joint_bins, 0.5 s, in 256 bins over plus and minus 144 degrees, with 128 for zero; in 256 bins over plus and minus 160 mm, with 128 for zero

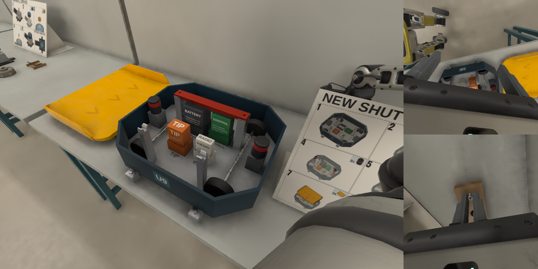R joints 48 96 -79 70 -75 63 -46, 258 -665 39, -1 0 -100, 29 -96 0, 10. L joints 124 37 -86 97 -59 110 156, 380 150 405, 0 0 -100, 100 0 0, 110. Torso joints 461. Base. Head -32 45. Camera 109 -43 486, 60 -37 -71, -53 -85 0

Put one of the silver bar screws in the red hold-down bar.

129 130 131 130 127 131 129 1 128 128 128 128 128 128 128 255 128 128 128 128 128 128
